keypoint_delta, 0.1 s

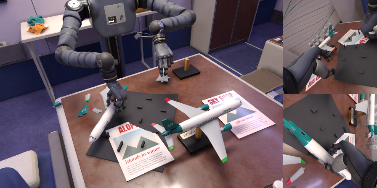R -172 641 720, -45 88 -15, 87 39 -29, 31, tips 16 22 124, 23 69 126, 7 68 125, -10 43 55, -22 42 50. L 64 550 850, 5 97 -25, -19 26 95, 30, tips 15 -24 124, 23 -70 125, 6 -69 125, -10 -40 66, -21 -39 59. Base. Camera 1444, -4 62 78, 100 7 0

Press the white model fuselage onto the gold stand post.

R526499505514506490490495501t506537487i497478492m499481491r500500500l500500500 L501500500501499496499502505t500500500i501500500m500500500r500500500l500500500 B500500481
